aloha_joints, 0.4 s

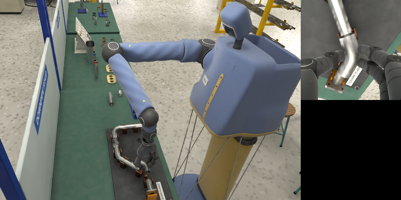R joints 94 5 -110 115 -71 -5 -1, 533 133 126, 1 -1 -100, -95 -33 -1, 23, tips 0 -23 175, 15 23 178, -15 23 178. Torso joints 842. Base. Camera 838 942 1240, -28 -75 -60, -95 29 8
[1.640, 0.090, -1.928, 2.005, -1.233, -0.094, -0.013, 0.15, 0.000, -0.023, 0.175, 0.015, 0.023, 0.178, -0.015, 0.023, 0.178, 0.842, 0.000, 0.000, 0.000]

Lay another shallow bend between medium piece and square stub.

[1.620, 0.070, -1.932, 2.005, -1.228, -0.118, 0.007, 0.05, 0.000, -0.005, 0.168, 0.015, 0.007, 0.172, -0.015, 0.006, 0.172, 0.843, 0.000, 0.000, 0.000]
